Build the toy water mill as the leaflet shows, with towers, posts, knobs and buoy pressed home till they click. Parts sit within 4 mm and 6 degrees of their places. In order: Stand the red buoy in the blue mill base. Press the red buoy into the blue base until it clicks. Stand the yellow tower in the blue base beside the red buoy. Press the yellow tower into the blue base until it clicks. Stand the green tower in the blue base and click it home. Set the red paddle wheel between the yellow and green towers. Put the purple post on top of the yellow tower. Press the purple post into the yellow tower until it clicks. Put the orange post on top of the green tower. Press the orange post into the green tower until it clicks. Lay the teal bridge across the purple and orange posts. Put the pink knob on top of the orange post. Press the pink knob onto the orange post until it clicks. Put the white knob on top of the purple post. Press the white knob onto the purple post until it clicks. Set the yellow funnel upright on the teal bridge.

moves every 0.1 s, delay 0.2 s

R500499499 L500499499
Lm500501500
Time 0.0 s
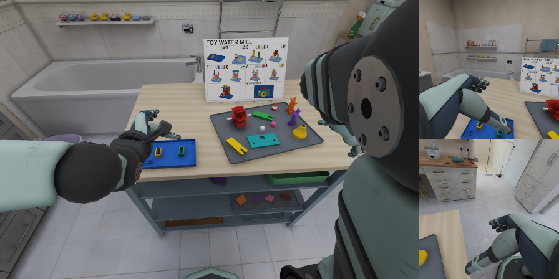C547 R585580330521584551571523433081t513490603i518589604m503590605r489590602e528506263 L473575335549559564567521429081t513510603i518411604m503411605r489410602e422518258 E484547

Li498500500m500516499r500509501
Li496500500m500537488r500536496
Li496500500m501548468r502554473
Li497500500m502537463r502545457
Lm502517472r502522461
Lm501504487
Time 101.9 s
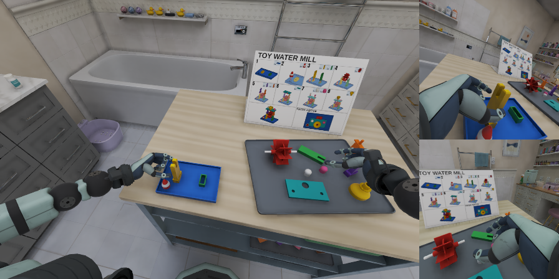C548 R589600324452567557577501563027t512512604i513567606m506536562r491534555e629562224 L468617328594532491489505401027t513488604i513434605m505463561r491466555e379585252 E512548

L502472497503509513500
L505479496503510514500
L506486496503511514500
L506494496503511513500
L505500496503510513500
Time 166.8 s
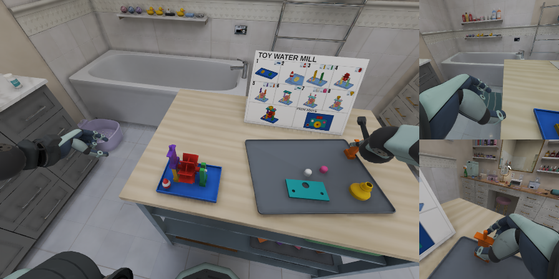C548 R636620353503575566600500496019t513517604i513561605m505536563r491534556e603540271 L423597331565570530542499409030t513490604i512431605m505464562r491466555e380592240 E512548

L493502499501496499500
hold
hold
hold
hold
Rt500501500i500499500
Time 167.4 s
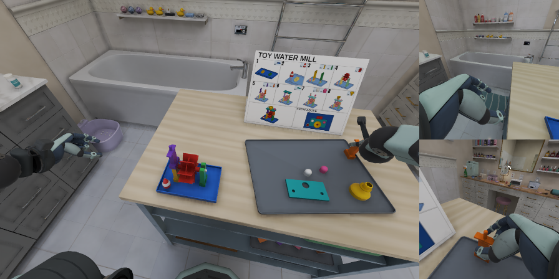C548 R636620353503575566600500496019t513517604i513561605m505536563r491534556e602540271 L419599331565567535548499413030t513490604i512431605m505464562r491466555e381595236 E512548

R500500499t500505500i500496500
hold
Ri500496500
Rt500503500i500496500
Rt500503500i500496500
Rt500503500i500496500
Rt500503500i500496500
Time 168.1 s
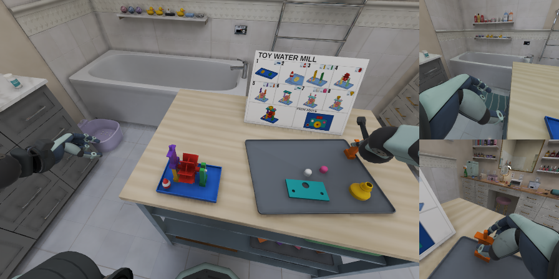C548 R636620353503575566600500496010t513523604i513555605m505536562r491534556e602540271 L419599331565567535548499412030t513490604i512431605m505464562r491466555e381595236 E512548

Rt500503500i500496500
R500497499t500503500i500496500
R500486499500499500500t499503500i500495500
R497475498500497500500i500497500
R488475496500492500500t500505499i501494498m500500499r500500499
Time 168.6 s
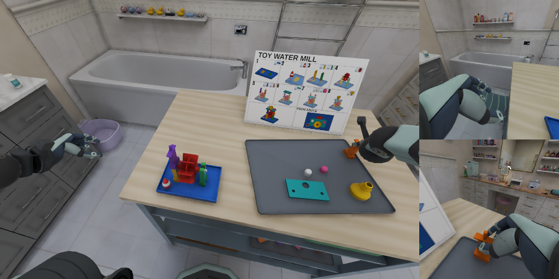C548 R636618353502575566600500497005t513526604i513551606m505536563r491534556e602539270 L419599331565567535548499412030t513490604i512431605m505464562r491466555e381595236 E512548

R478482494500486500500t502512496i502489495m500500497r500500497
R472489493500482500500t503517494i503484493
R471492493500480500500m500500497
R471494493500480500500t502517494m500500497r500500498
R470494493500480501500t502516494r500500498
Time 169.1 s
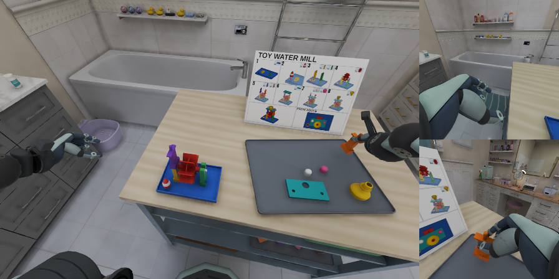C548 R624610351486575565598500521002t513528604i514549605m505537560r491534553e605531260 L419599331565567535548499412030t513490604i512431605m505464562r491466555e381595237 E512548

R470495493500480501500m500500497r500500498
R471494494500480500500
R471494494500480500500m500500497r500500498
R470494494500480500500
R470495493500480501500
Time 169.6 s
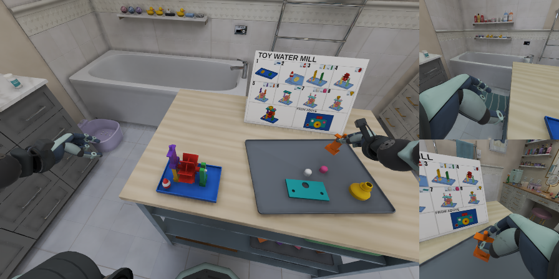C548 R608607347464575555584500555002t513528604i514549605m505537556r491534551e610530250 L419599331565567535548499412030t513490604i512431605m505464562r491466555e381595237 E512548

R470494494500480500500m500501498r500501498
R470494494500480500500
R470493494500480500500
R470494494500480501500
R470495494500481501500r500501499
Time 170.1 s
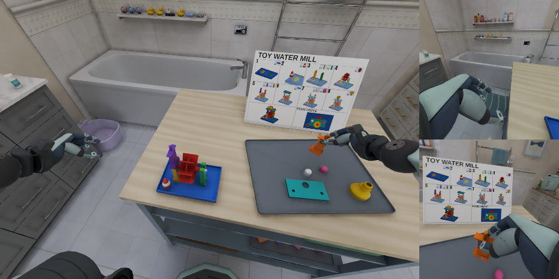C548 R591604344446575539559500581003t513528604i514549605m505538553r491535548e612530246 L419599331565567535548499412030t513490604i512431605m505464562r491466555e381595237 E512548

R470495494500481500500
R469494494500480500500
R469494495500480500500
R469494495500480500500
R469494495500480500500
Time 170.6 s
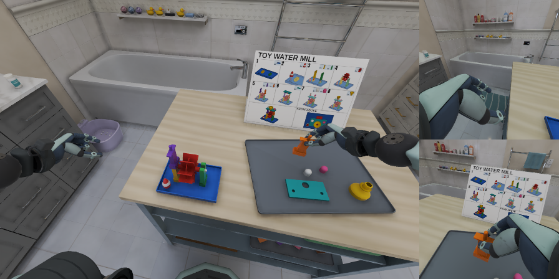C548 R574601340436575517527500596003t513528604i514549605m505538553r491536547e611530247 L419599331565567535548499412030t513490604i512431605m505464562r491466555e381595237 E512548

R469494494500480501500
R468494494500480501500
R469494494500481500500
R469494494500481500500
R468493495500480500500
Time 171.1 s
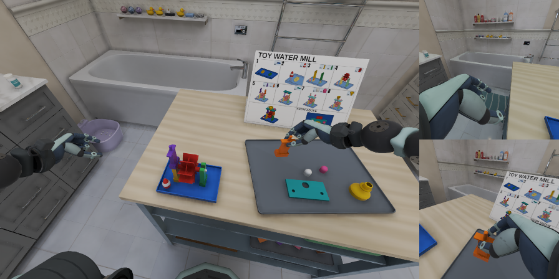C548 R558598337433574493491501600003t513528604i514549605m505538553r491536547e608530254 L419599331565567535548499412030t513490604i512431605m505464562r491466555e381595237 E512548

R468494494500480500500
R468494494500480500500
R468494494500480501500
R468494494500481501500
R468494494500481500500
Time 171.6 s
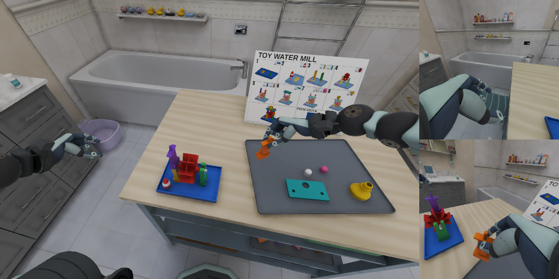C548 R541595334440574470456500590003t513528604i514549605m505538553r491536547e601530264 L419599331565567535548499413030t513490604i512431605m505464562r491466555e381595236 E512548

R468494494500480500500
R468494494500480500500
R468494494500481500500
R467494494500481500500
R467494493500480501500
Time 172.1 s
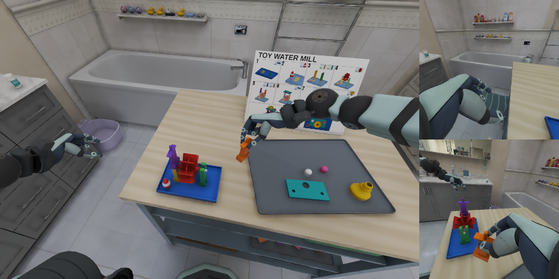C548 R524592330454574451427501569003t513528604i514549605m505538553r491536547e592533275 L419599331565567535548499413030t513490604i512431605m505464562r491466555e381595236 E512548

R468494493500480501500
R468494493500481500500
R467494493500481500500
R467494493500481500500
R470495494500482501500
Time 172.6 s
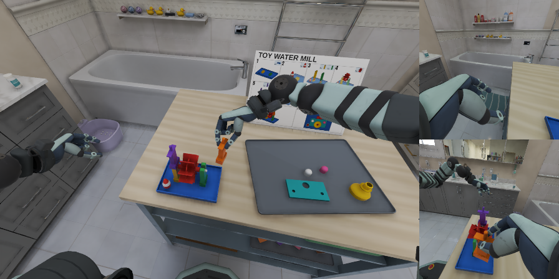C548 R508589327474574438408500538003t513528604i514549605m505538553r491536547e578539286 L419599331565567535548499413030t513490604i512431605m505464562r491466555e381595236 E512548

R475497494500485501500
R485504496500490500500t503516494
R493510497
R499508498500499500500
R501503498
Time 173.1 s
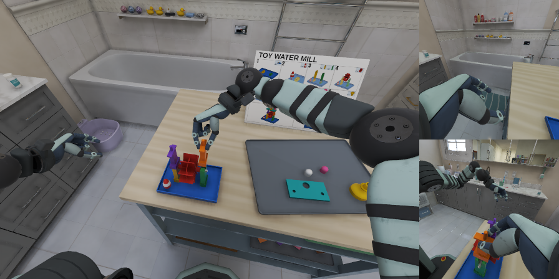C548 R497590324489574434401500517003t513528604i514549605m505538553r491536547e567547293 L419599331565567535548499412030t513490604i512431605m505464562r491466555e382595236 E512548

hold
hold
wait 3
R502499498
hold
hold
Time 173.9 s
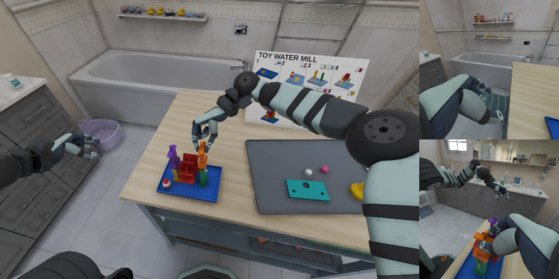C548 R497591324489574433401500517003t514528604i514549605m505538553r491536547e567547293 L419599331565567535548499412030t513490604i512431605m505464562r491466555e382595236 E512548

R501500499
hold
R501501498502500501500
R500503496505502501500
R501505496506503501500
R501505497
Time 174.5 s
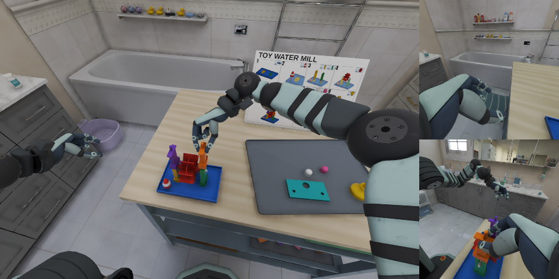C548 R497592324488576436402499518003t514528604i514549605m505538553r491536547e568545292 L419599331565567535548499412030t513490604i512431605m505464562r491466555e382595236 E512548

R501506498
R501506499
R501507499
R501509498
R500508498
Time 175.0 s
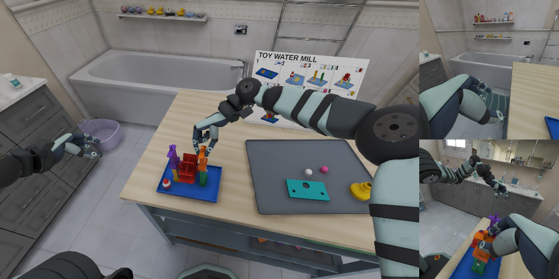C548 R497595324486577438402498519003t514528604i514549605m505538553r491536547e568544291 L419599331565567535548499412030t513490604i512431605m505464562r491466555e382595236 E512548

hold
R501501499
hold
hold
Rt501508498i501492498
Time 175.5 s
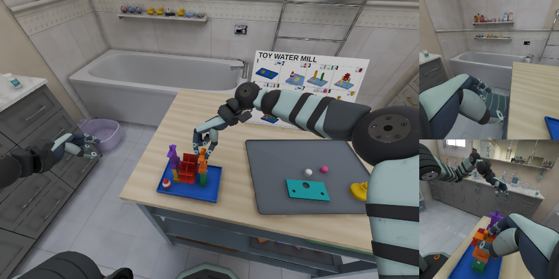C548 R497598324486577438402498519003t514528604i514549605m505538553r491536547e568545292 L419599331565567535548499412030t513490604i512431605m505464562r491466555e382595236 E512548

R501501499t501500500i500499500
Rt500499500i500501500
hold
Rt500499500
Ri500501500
Rt500496500i500504500
Rt500496500i500505500
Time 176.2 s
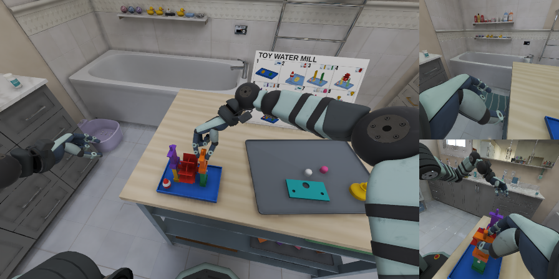C548 R497598324486577438402498519006t514526604i514551605m505538553r491536547e568545292 L419599331565567535548499412030t513490604i512431605m505464562r491466555e382595236 E512548

Rt499497500m500500501r500499501
R501499499i499502500m500499505r500499504
R502498507i499501500m500498506r500498505
R504495513t499499500m500499506r500499505
R506489510i500501500m500499503r500499505
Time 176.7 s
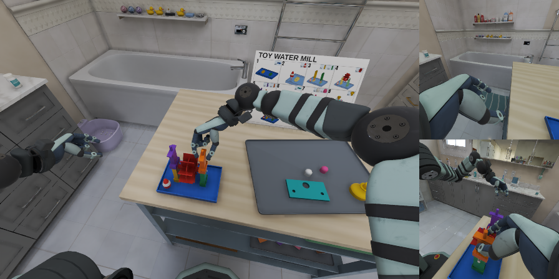C548 R497598324486578438402498519012t514522604i513556605m505537556r491535549e567546293 L419599331565567535548499412030t513490604i512431605m505464562r491466555e382595236 E512548

R508483502m500500502
R511486496m500500502r500500502
R512494492
R509499494
Rm500501501
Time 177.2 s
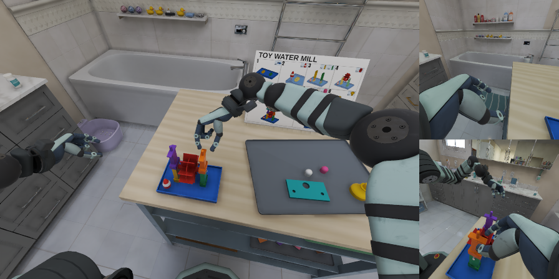C548 R501593327486578438402498519012t513522604i513557605m505536561r491533555e570545292 L419599331565567535548499412030t513490604i512431605m505464562r491466555e382595236 E512548

hold
hold
R500500499
R500501499
R500502499
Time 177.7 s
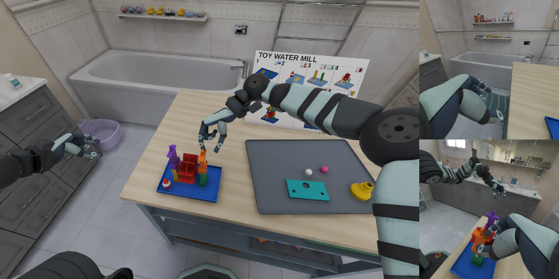C548 R502593326486578438402498519013t513522604i513557605m505537562r491534555e570545291 L419599331565567535548499412030t513490604i512431605m505464562r491466555e382595236 E512548

R500503499
R501505499
R502508498
R503512498
R503515498499500499500i499501500
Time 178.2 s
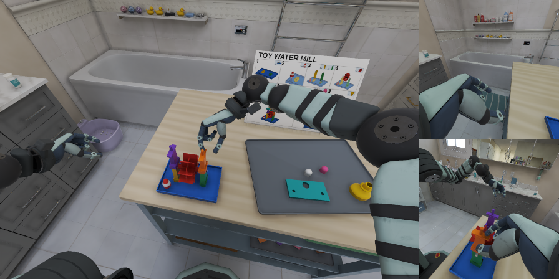C548 R502595327486578439402497519013t513522604i513557605m505537562r491534555e570546292 L419599331565567535548499412030t513490604i512431605m505464562r491466555e382595236 E512548

R502515497i498502501
hold
Ri497508503
Ri496510503
Ri496512504
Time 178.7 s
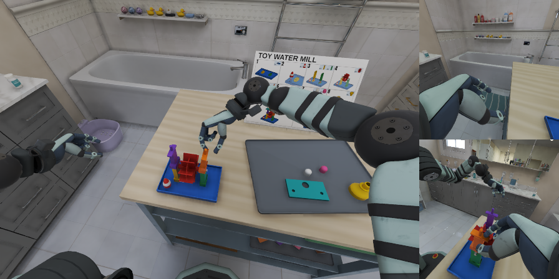C548 R502596328485578439402496520009t513521604i515550603m505537562r491534555e570547293 L419599332565567535548499412030t513490604i512431605m505464562r491466555e382595237 E512548

R501513496i495513504
R499513495i495515504
R497514495i494516503
R497515494i494518503
R498515495i494519502
Ri493520502
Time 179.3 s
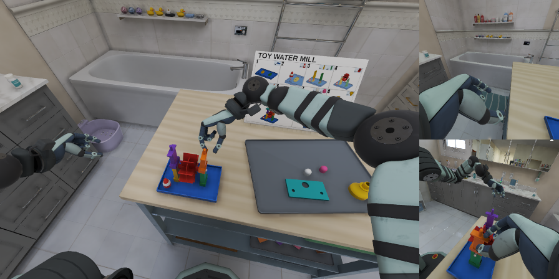C548 R501595328485578439402496519010t513521604i514551604m505537562r491534555e569547293 L419599332565567535548499412030t513490604i512431605m505464562r491466555e381595237 E512548

Ri493521502
Ri493522501
Ri493522501
R500515498i493523501
R500509499499500498500i493523501
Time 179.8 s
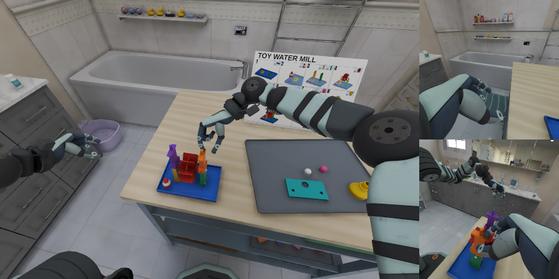C548 R501595328485578439402496519011t513521604i513553604m505537562r491534555e569547294 L419598332565567536548500412030t513490604i512431605m505464562r491466555e381595238 E512548

R500503500499500499500i493524501
R499498500500500500500i493523500
R499492500i493521499
R500479498i500493500
R502470496i503483500
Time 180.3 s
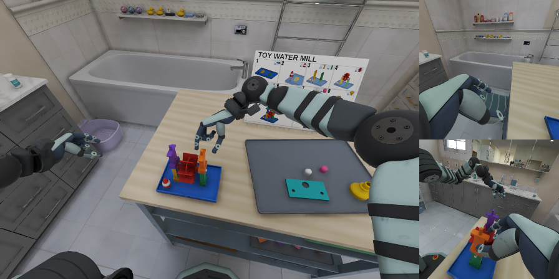C548 R501594327485578439402495519023t513521604i510576606m505537562r491534555e570546292 L419599331565567535548499412030t513490604i512431605m505464562r491466555e381595236 E512548

R504464493i503482499
R506459491i502489499
R510456486
R513455480500500501500
R515455475
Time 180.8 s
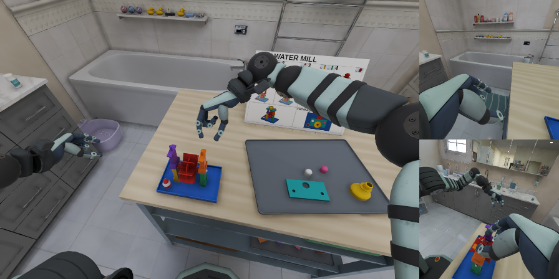C548 R503575324485578439402496519013t513521604i513558605m505537562r491534555e574539287 L419598331565567535548499412030t513490604i512431605m505464562r491466555e382595236 E512548

R516455474
R515458477
R513464480
R510473485
R507481489
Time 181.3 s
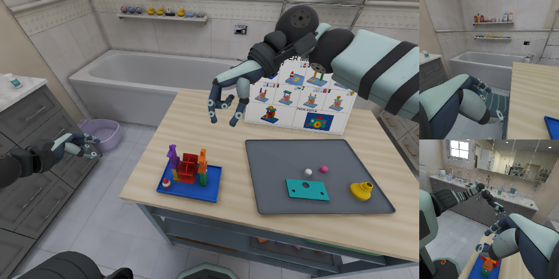C548 R510553313484578440402495519013t513521604i513557605m505537562r491534555e583530278 L419598331565567535548499412030t513490604i512431605m505464562r491466555e381595237 E512548

R504490494
R502497497
hold
hold
hold
B499500501
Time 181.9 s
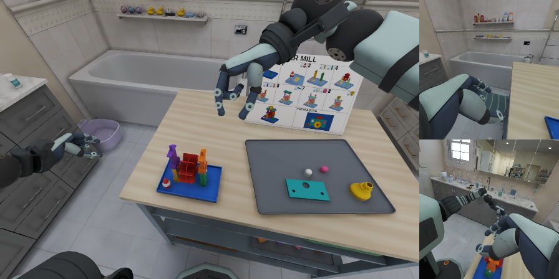C548 R512548310484578439402495519013t513521604i513557605m505537562r491534555e585529276 L419599331565567535548499412030t513490604i512431605m505464562r491466555e381595236 E512548

B495496510
B487490526
B478483544
B471479557
B467476565
B467475565
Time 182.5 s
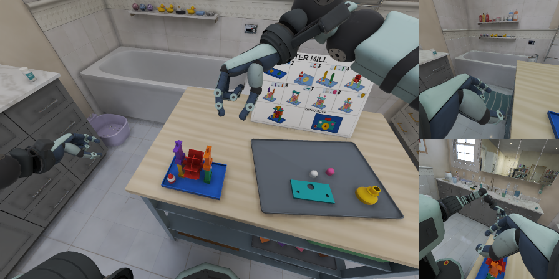C548 R512548309484578439402495519013t513521604i513557605m505537562r491534555e585529274 L419599330565568535548499412030t513490604i512431605m505464562r491466555e382595230 E512548

B470477558
B477483546
B486490529
B495496512
hold
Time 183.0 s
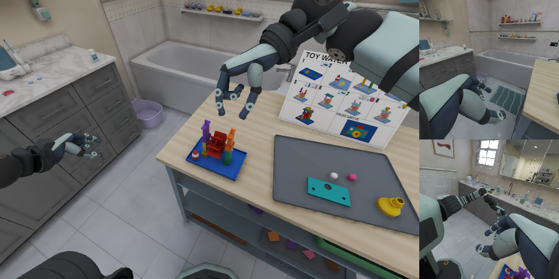C548 R512548311484578440402495519013t513521604i513557605m505537562r491534555e584529278 L419598332565567536548500412030t513490604i512431605m505464562r491466555e381595237 E512548

hold
hold
hold
hold
E491500
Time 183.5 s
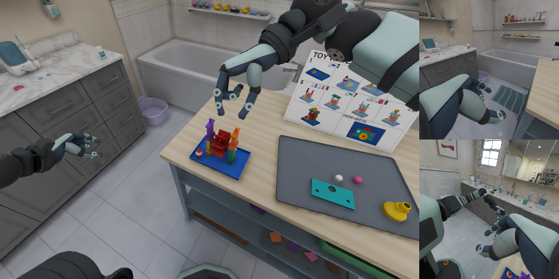C548 R512548310484578439402495519013t513521604i513557605m505537562r491534555e585529276 L419599331565567535548499412030t513490604i512431605m505464562r491466555e382595236 E512548

E475500
E462500
R501500499 E465500
L501499499
hold
